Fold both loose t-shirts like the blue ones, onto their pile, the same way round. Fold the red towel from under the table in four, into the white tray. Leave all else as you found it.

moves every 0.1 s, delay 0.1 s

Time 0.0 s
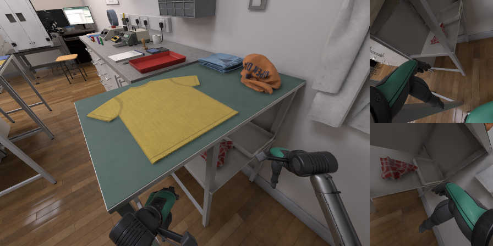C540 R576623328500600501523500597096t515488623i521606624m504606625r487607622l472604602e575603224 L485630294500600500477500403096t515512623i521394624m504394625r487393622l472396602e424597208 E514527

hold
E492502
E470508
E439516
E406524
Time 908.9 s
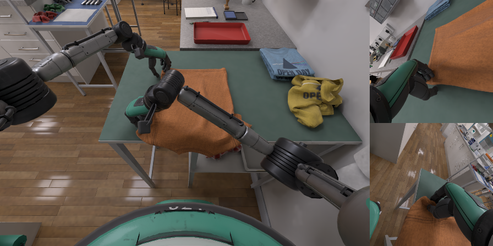C556 R469604319499600500405499531000t514542623i517557626m504555625r487548622l473550610e565585281 L477605391505600503415506447027t515472624i521430625m504430625r487432621l472430609e426547301 E500552

Li500507499
Lt501484495i500508498m500506499l500502500
Lt501493498r500502500l501503500
Lt500501501i500502500m500503500r500503500
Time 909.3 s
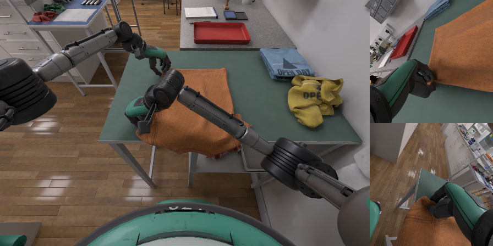C556 R469604319499600500405499531000t514542623i517557626m504555625r487548622l473550610e565585281 L477605391505600503415506447004t516456619i521439623m504435624r487436621l472434609e426547301 E500552

L499502500t500503502i500501501m500503500l500503500
Lt500499500i500502500m500503500r500502500
Lt500494498i500504499m500505499r500502500l500502500
Lt501492497i500505498m500505499r500503500l500502500
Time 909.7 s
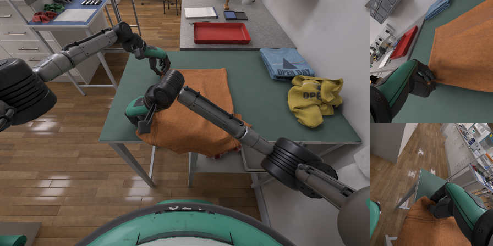C556 R469604319499600500405499531000t514542623i517557626m504555625r487548622l473550610e565585281 L477605391505600503415506447004t516458621i521440624m504437624r487439621l472437609e426547301 E500552

Lt501491497i500506498m500505499l500502500
Lt502488495i499509498m500505499l500502500
Lt502486494i499510497m500505499r500501500
L500502501t502484492i499512496m500506498r500502500l500502500
Lt502483492i500513496r500502500l500502500
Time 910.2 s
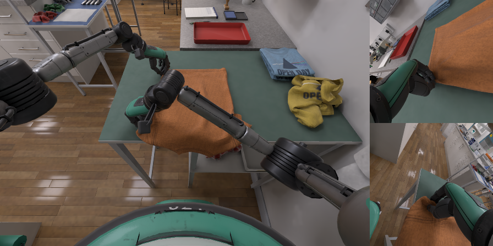C556 R469604319499600500405499531000t514542623i517557626m504555625r487548622l473550610e565585281 L477605391505600503415506447000t516454620i521441624m504442624r487441621l472440609e426547301 E500552

Li500513495m500505498r500502500l500502500
Lt502482491i499514495r500502500l500502500
Lm500503499r500502500l500502500
Lr500502500
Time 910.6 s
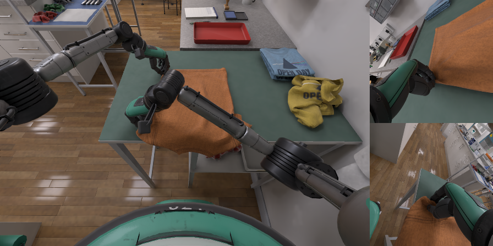C556 R469604319499600500405499531000t514542623i517557626m504555625r487548622l473550610e565585281 L477605391505600503415506447000t516453620i521441624m504447622r487445621l472443609e427547301 E500552

Lt503482491i499515495m501502500
Ll500501500
Lt503481491m500503500r500501500
Li500516494l500501500
Lr500501500l500501500
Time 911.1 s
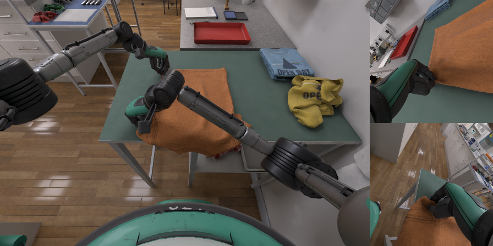C556 R469604319499600500405499531000t514542623i517557626m504555625r487548622l473550610e565585281 L477605391505600503415506447000t515453621i521441625m504448623r487446622l472444609e427547301 E500552

Lt503481490i499517494m500503499r500502500l500502500
Lt503481490
hold
Lt503480490i498517493r500501500
R501501501 L500502500l501501500
R502494501500501499500 L500499500500499500500
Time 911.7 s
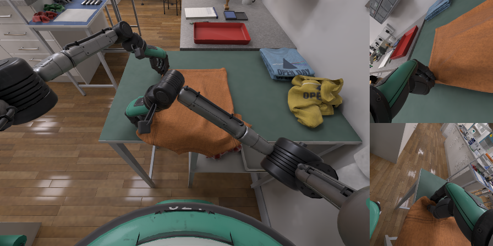C556 R469604319499600500405499531000t514542623i517557626m504555625r487548622l473550610e565585281 L477605391505600503415506447000t515452621i521442625m504450622r487448622l472446609e427547301 E500552

R503487501500502500500 L501494501i500518493m501503499
R504482501 L503490501501499499500
R507482500500501501500 L504489500t504481490r500501500
R510482499501501501500 L505490499501499499500
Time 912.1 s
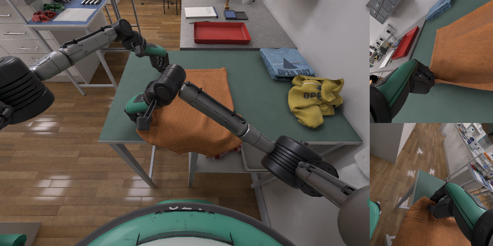C556 R470600319499600500405499533000t514542623i517558626m504555625r487548622l473550610e565584282 L478602390506600503416507446000t515451621i522441626m504449623r487449622l473447609e425546300 E500552

R512484500500502500500e511493506 L506490499
R513485501500502500500 L507491500500499499500l500501500
R515486500 L509491500500499499500
R517487500500501500500 L510491500501499499500
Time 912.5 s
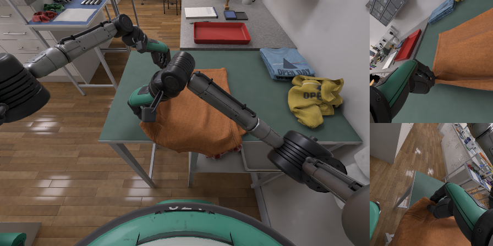C556 R475592319498600501406498535000t514542623i517558626m504555625r487548622l473550610e570581284 L480598391507600504417508445000t516450621i522441626m505449623r487450622l473447609e425544301 E500552

R518488500500502501500 L511492500501499499500
R519489499500502501500 L512494500501499499500e503494502
R521491500500502500500 L512495500
R521493501 L512495500501499499500
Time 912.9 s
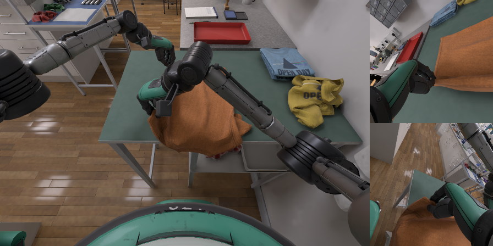C556 R483587319497600501407497537000t514542623i517558626m504555625r487548622l473550610e575581283 L485595391508599506418510444000t516450621i522441626m505449623r487450622l473448609e425543301 E500552

R519495501500501500500 L511497500
R511497500 L507498500
hold
hold
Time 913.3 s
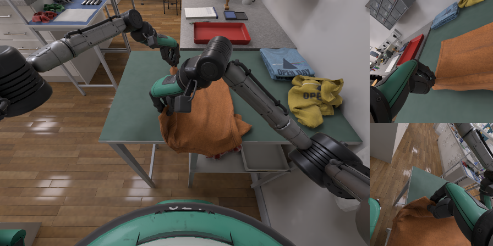C556 R491585319497600502408497538000t514542623i517558626m504555625r487548622l473550610e581580281 L490594391509599507418511443000t516450621i522441626m505449623r487450622l473448609e427542302 E500552

hold
hold
hold
R509499499500501501500 L506499499
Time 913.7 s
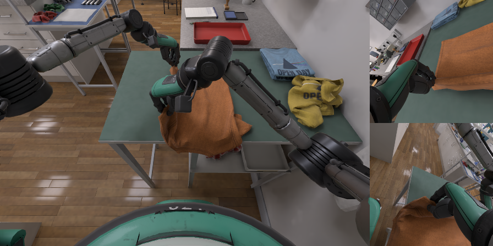C556 R491585319497600501408497538000t514542623i517558626m504555625r487548622l473550610e581580281 L490594391509599507418511443000t516450621i522441626m505449623r487450622l473448609e427542302 E500552

R518498500 L511498500500499499500
R523499500500502501500 L514499500501499499500
R523501500 L513500500501499499500
R521503500500501500500 L513501499501499499500
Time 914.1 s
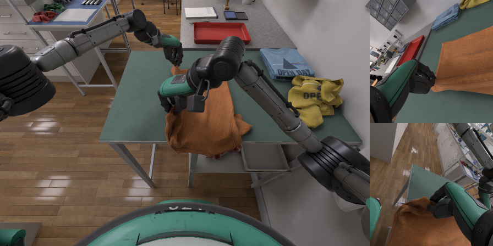C556 R498585319496600502409496541000t514542623i517558626m504555625r487548622l473550610e588580277 L494593391510599507419512443000t516450621i522441626m505449623r487450622l473448609e429542303 E500552

R520504500501502500500 L512502500
R519507500 L511504500501499499500
R518508500500501500500 L510504500
R516509500500502500500 L510505500501499499500
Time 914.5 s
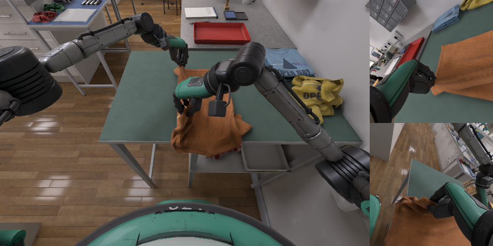C556 R506587319496600503409495542000t514542623i517558626m504555625r487548622l473550610e594580273 L499594391511599508420514442000t516450621i522441626m505449623r487450622l473448609e431543303 E500552

R514510500 L508505500
R508506500 L504503500500499499500
R503502500 L501501500
L500500500
